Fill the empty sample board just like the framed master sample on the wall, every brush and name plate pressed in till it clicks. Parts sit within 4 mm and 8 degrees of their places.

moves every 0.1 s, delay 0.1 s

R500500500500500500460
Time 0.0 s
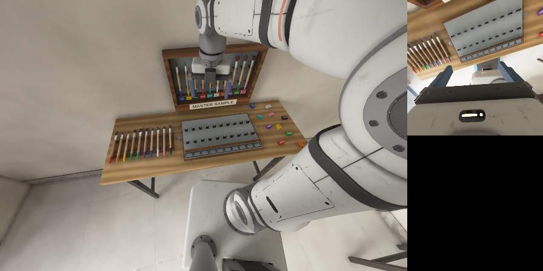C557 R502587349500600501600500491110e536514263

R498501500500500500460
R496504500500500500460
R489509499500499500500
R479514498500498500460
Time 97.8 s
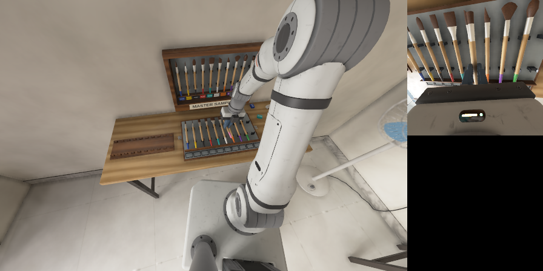C557 R536652364485599497598515516009e540524304

R554503511500500502500
R553506511499500502500
R549508510
R539509508500500501500
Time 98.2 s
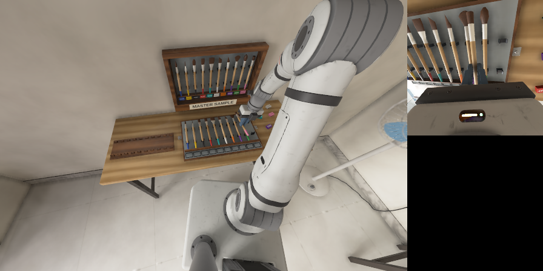C557 R556654367482598497597519516009e551528309

R527509506
R515507503
R506505502
hold
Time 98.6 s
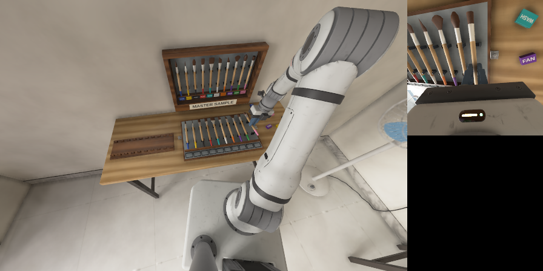C557 R566657370481598497597519516009e555531312

hold
hold
R499508497
R499515496
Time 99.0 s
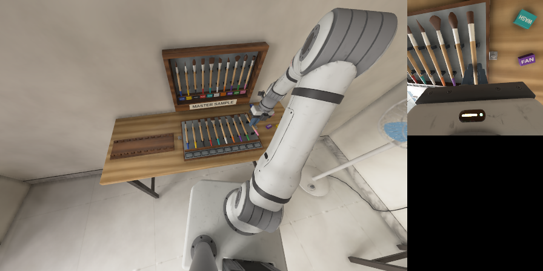C557 R566658369481598497597519516009e556531313

R500517496
R500514497
R499511498
R499510498
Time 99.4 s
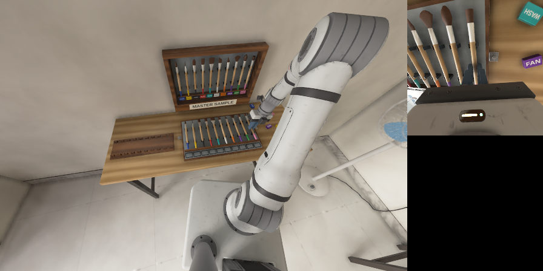C557 R566663369481598498597519516010e557533316

R499513498
R499515498
R499514498
hold
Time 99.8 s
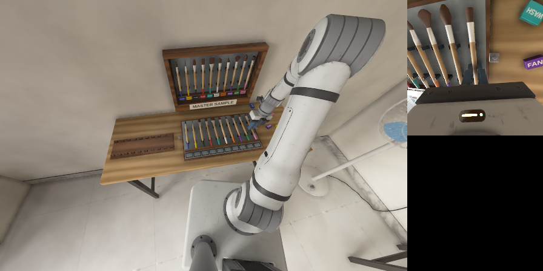C557 R566665369481598498597519516010e558534317

R500510499499500500500
hold
hold
R500504499
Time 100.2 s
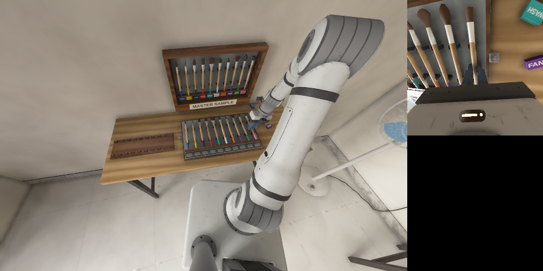C557 R566665369480598497597520516009e558534317

R500499499
R500497499
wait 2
R500499499
R500500500500500500513
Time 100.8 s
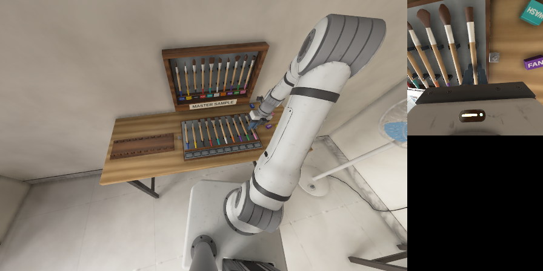C557 R566665368481598497597519516009e557534316

hold
hold
hold
hold
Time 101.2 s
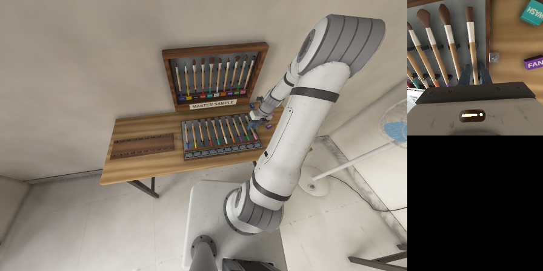C557 R566665368481598497597520516022e557534316

hold
R500495500
R500490499
R499482498
R499476495
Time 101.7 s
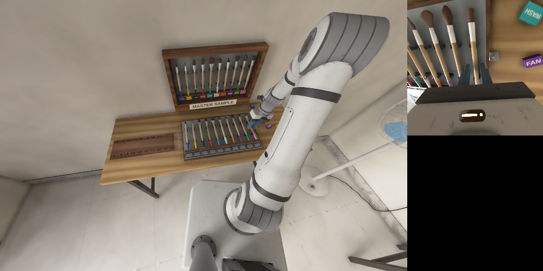C557 R565661368481598497597520516022e556532313

R496471486
R494470475
R491470468
R491473467
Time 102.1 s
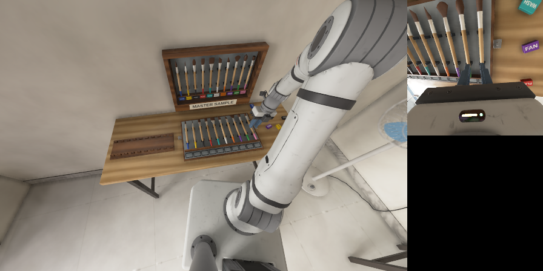C557 R563647358481598497597519516022e552524300

R493479475
R496486485
R499494495
R500498499
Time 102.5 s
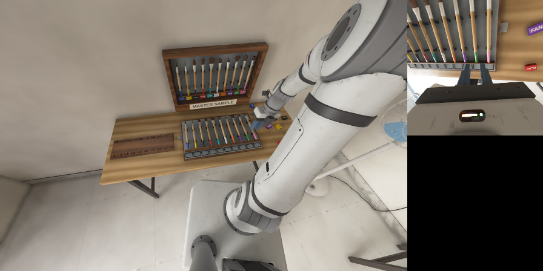C557 R561642352481598497597519516022e548520291

hold
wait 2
B500500505
B500500513
B500500526
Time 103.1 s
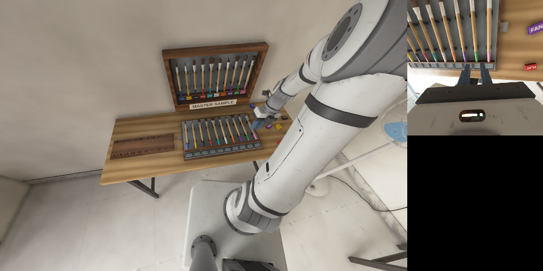C557 R561642352481598497597519516022e548520291

B500500539
R499500500 B500501551
B500501563
B500502575
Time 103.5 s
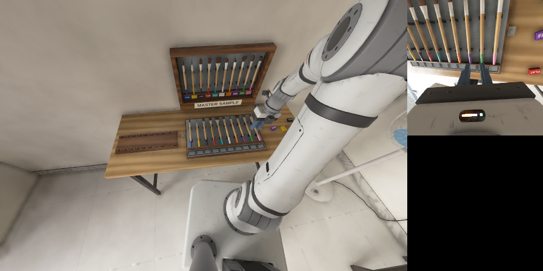C557 R561642352481598497597519516022e548520291

R499500500 B501502586
R499500500500499500500 B501503596
B502504604
R499501501 B501504610
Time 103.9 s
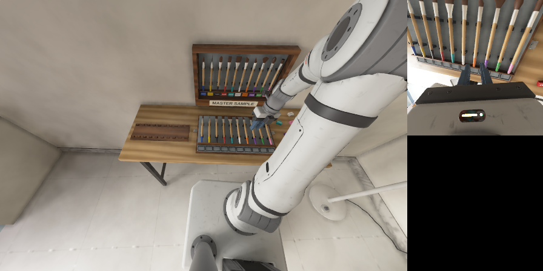C557 R561642352481598497597520516022e547520292

B500504616
R500499498500500500500 B501507617
B502509616
B500506614
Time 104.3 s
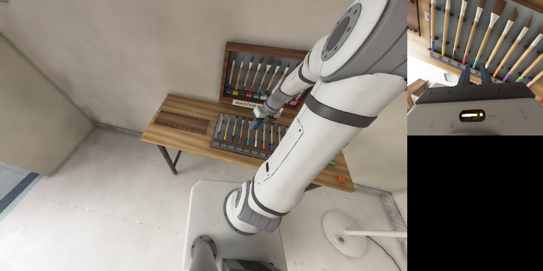C557 R561642352481598497597519516022e548520291

B500509612
B500513604
R498502503 B497511602
B499513601
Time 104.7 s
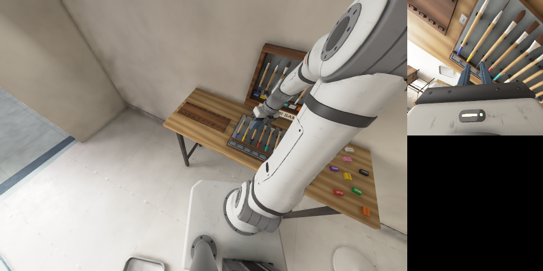C557 R560642352481598496597519516022e548520292

B503517588
B502514579
R504498496 B504515571
B506519550
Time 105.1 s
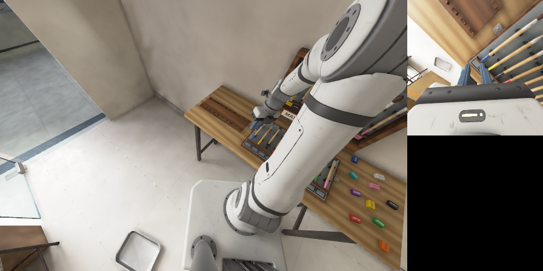C556 R560642353481598497597520517022e547520293

B503516534
R505499497 B502516525
B501518516
B497517509
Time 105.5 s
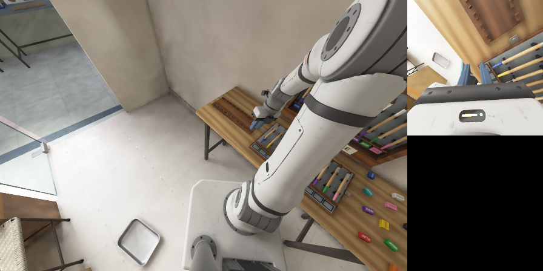C557 R561642352481598497597519516022e548520292

R502500499500501500500 B487517506
B474517505
R499499498 B461516512
R500499498 B454514515
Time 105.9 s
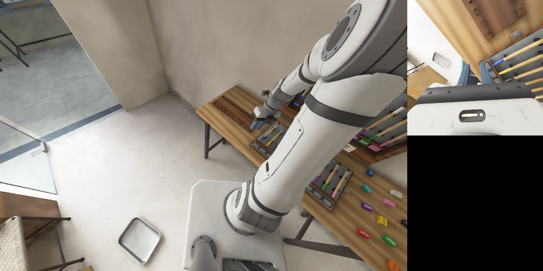C557 R561642352481598496597519516022e548520288

B451513517
B452512518
B457512518
B466512518
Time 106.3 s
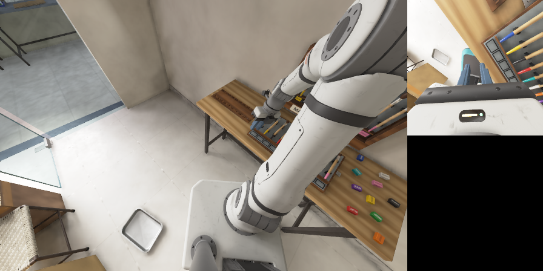C557 R561642352481598497597519516022e548520292

B479512518
B491512516
B497512509
B499511493
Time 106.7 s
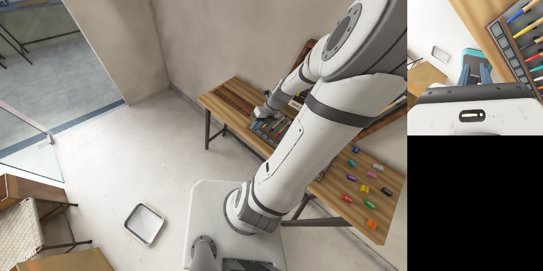C557 R561642352481598497597519516022e548520291

B500511475
B500511454
R501500500 B500511435
B499511420
